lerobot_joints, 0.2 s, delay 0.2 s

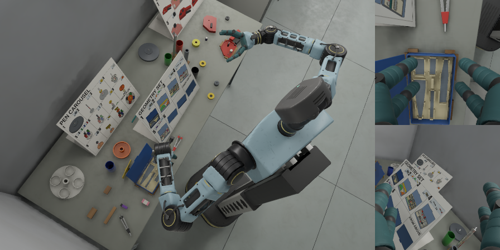R joints 47 71 -66 94 -6 48 139, 520 -198 393, 35 93 -8, 86 -29 41, 112, tips 19 -66 131, 19 66 131, -19 66 131, -19 -66 131. L joints -19 57 -14 117 49 -71 53, 321 308 103, 6 -11 -99, -92 -40 -1, 51, tips 18 34 131, 19 -33 131, -19 -32 131, -19 33 132. Torso joints 938. Base. Camera 50 549 1560, 22 -28 -93, -62 -78 9
{"right_j1.pos": 47.5, "right_j2.pos": 71.3, "right_j3.pos": -65.8, "right_j4.pos": 94.2, "right_j5.pos": -6.3, "right_j6.pos": 47.9, "right_j7.pos": 139.0, "right_grip.pos": 100, "right_thumb_x.pos": 18.6, "right_thumb_y.pos": -65.8, "right_thumb_z.pos": 131.2, "right_index_x.pos": 18.6, "right_index_y.pos": 65.7, "right_index_z.pos": 131.2, "right_middle_x.pos": -18.6, "right_middle_y.pos": 65.7, "right_middle_z.pos": 131.2, "right_ring_x.pos": -18.6, "right_ring_y.pos": -65.7, "right_ring_z.pos": 131.2, "left_j1.pos": -19.4, "left_j2.pos": 57.2, "left_j3.pos": -13.7, "left_j4.pos": 116.5, "left_j5.pos": 49.5, "left_j6.pos": -70.6, "left_j7.pos": 52.8, "left_grip.pos": 46, "left_thumb_x.pos": 18.5, "left_thumb_y.pos": 34.4, "left_thumb_z.pos": 131.4, "left_index_x.pos": 18.6, "left_index_y.pos": -32.7, "left_index_z.pos": 131.3, "left_middle_x.pos": -18.6, "left_middle_y.pos": -32.4, "left_middle_z.pos": 131.2, "left_ring_x.pos": -18.6, "left_ring_y.pos": 32.8, "left_ring_z.pos": 131.6, "t1.pos": 937.7, "forward.pos": 0.0, "left.pos": 0.0, "turn_left.pos": 0.0}

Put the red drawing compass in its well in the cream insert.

{"right_j1.pos": 47.5, "right_j2.pos": 71.3, "right_j3.pos": -65.8, "right_j4.pos": 94.1, "right_j5.pos": -6.4, "right_j6.pos": 47.9, "right_j7.pos": 139.1, "right_grip.pos": 100, "right_thumb_x.pos": 18.6, "right_thumb_y.pos": -65.8, "right_thumb_z.pos": 131.2, "right_index_x.pos": 18.6, "right_index_y.pos": 65.7, "right_index_z.pos": 131.2, "right_middle_x.pos": -18.6, "right_middle_y.pos": 65.7, "right_middle_z.pos": 131.2, "right_ring_x.pos": -18.6, "right_ring_y.pos": -65.7, "right_ring_z.pos": 131.2, "left_j1.pos": -18.2, "left_j2.pos": 50.4, "left_j3.pos": -14.2, "left_j4.pos": 115.3, "left_j5.pos": 57.0, "left_j6.pos": -59.6, "left_j7.pos": 47.9, "left_grip.pos": 52, "left_thumb_x.pos": 18.5, "left_thumb_y.pos": 37.3, "left_thumb_z.pos": 131.2, "left_index_x.pos": 18.6, "left_index_y.pos": -37.5, "left_index_z.pos": 131.0, "left_middle_x.pos": -18.6, "left_middle_y.pos": -36.8, "left_middle_z.pos": 130.9, "left_ring_x.pos": -18.6, "left_ring_y.pos": 37.3, "left_ring_z.pos": 131.3, "t1.pos": 937.5, "forward.pos": -0.1, "left.pos": -0.1, "turn_left.pos": 0.0}
